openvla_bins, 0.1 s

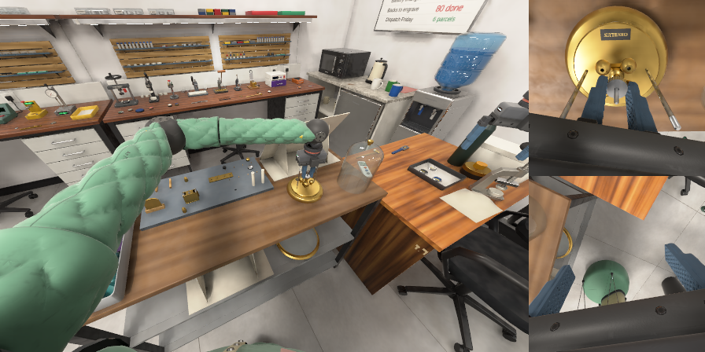R 655 -75 504, 1 75 67, 89 31 -35, 110. L 189 -5 773, 1 75 66, 99 -12 12, 23. Base. Head 4 41. Camera 603, -1 -75 -66

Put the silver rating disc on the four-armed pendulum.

128 128 128 128 128 128 255 128 128 128 128 128 128 89 128 128 128 128 128
